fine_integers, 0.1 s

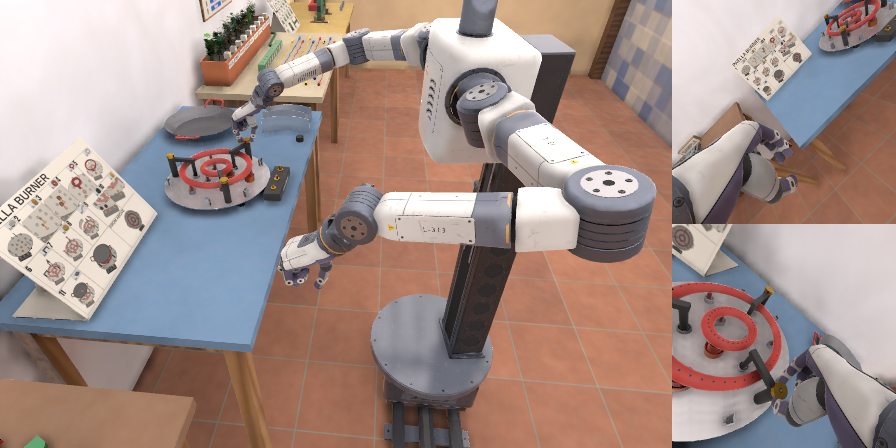R 660 -388 113, 0 0 -100, 99 -14 0, 11, tips 14 29 124, 16 63 125, 6 45 69, -10 42 61, -22 41 55. L 420 410 223, 0 -1 -100, -94 34 0, 25, tips 15 -27 124, 24 -67 126, 7 -67 126, -10 -40 66, -21 -40 60. Base. Camera 380 981 819, -2 -78 -63, -100 3 -1
66005,-38809,11273,-23666,-20655,35,1053,1410,2882,12419,1637,6344,12541,624,4526,6927,-976,4197,6125,-2172,4137,5548,42036,40992,22273,17995,-25652,100,2499,1476,-2673,12429,2384,-6684,12555,683,-6661,12557,-980,-3991,6597,-2117,-3954,5955,0,0,0

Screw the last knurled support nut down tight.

66004,-38794,11307,-23674,-20646,41,0,1596,3235,12269,1550,5994,12393,623,4520,6841,-978,4194,6135,-2110,4143,5466,42029,40997,22274,17994,-25651,99,2476,1483,-2641,12455,2386,-6679,12557,684,-6655,12560,-983,-3995,6577,-2153,-3961,5903,0,3,4
